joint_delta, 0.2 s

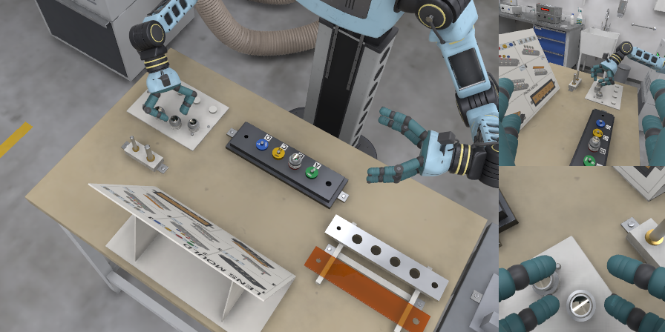R joints 3 35 -6 105 69 -71 42, 486 -200 66, 35 61 -71, 87 -50 0, 36, tips 19 -26 111, 19 26 111, -19 26 110, -19 -26 111. L joints -4 36 36 111 -60 91 -137, 405 297 319, 35 -93 -13, -92 -36 14, 112, tips 19 66 131, 19 -66 131, -19 -66 131, -19 66 131. Torso joints 777. Base. Camera 992 407 1201, -39 -29 -87, -60 80 1

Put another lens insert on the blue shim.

R489487491471497527466500t500501500i500500500m500500500r500499500 B500500500
